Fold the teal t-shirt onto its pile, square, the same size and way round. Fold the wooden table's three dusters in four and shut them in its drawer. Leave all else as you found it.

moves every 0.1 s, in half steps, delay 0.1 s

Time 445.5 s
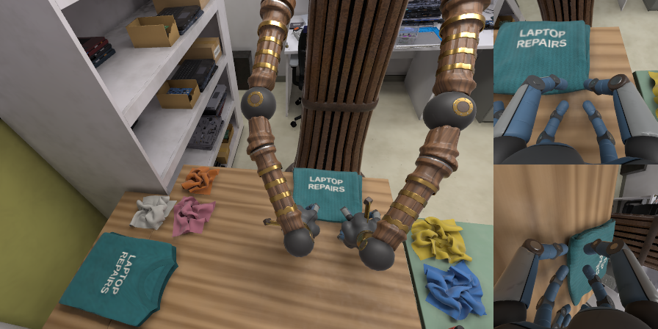C548 R529712373515571568580451534050t500466679i534500679m500535679r465500678e498608412 L577711362515571568580451534050t500535679i535500679m500465679r465500679e622610386

R502466502486500502500 L504466503486500502500
R500460502483500503500 L502460502483498503500
R500456502481500503500 L502458502481498505500
R502456502479500503500e442476519 L503458505481500505500
R501456506479502505500 L503456507479500505500e558490495
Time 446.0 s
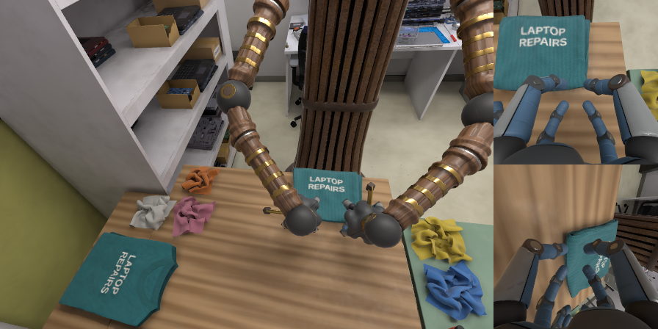C548 R529702372512582556581460542050t500466679i534500679m500535679r465500678e479604419 L577702362513582555581459542050t500535679i535500679m500465679r465500679e646611383

R501454508479502505500 L501454506479500507500e558488495
R503454509477500502500 L503454509479500507500
R502454511477500504500 L505454509477500504500
R502454512477500504500 L504454513477500504500
R504456515477500504500 L504456515479500505500
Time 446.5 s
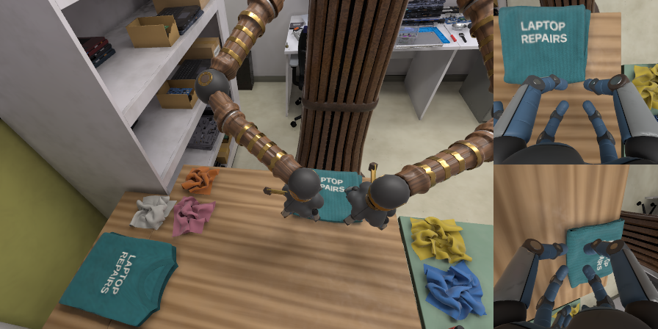C548 R529690373507593536583475549050t500466679i534500679m500535679r465500678e462598427 L577690363508593535583474549050t500535679i535500679m500465679r465500679e664609383

R503458517477500504500 L503458517479500505500
R505460517479500503500 L503460517477500504500
R505462517479500503500e473480518 L505462517479500505500
R503466519481500505500 L505466519481500505500
R505470521481500505500 L505470519481500503500
